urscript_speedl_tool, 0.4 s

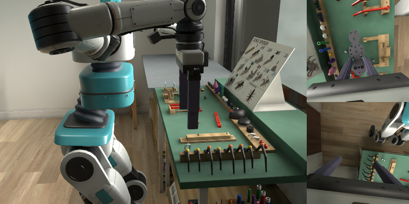R 82 272 728, 0 100 0, -5 0 100, 128. L 204 413 1564, 0 100 0, -100 0 -8, 42. Base. Camera 497, -1 31 95, 100 2 0

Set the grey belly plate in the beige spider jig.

speedl(in_tool([0.000, 0.000, 0.000, 0.00, 0.00, 0.00]), a=5) # right
rq_move(0) # right
speedl(in_tool([0.103, 0.007, -0.045, 0.01, 0.00, 0.33]), a=5) # left
rq_move(189) # left
set_base([0.000, 0.000, 0.000])
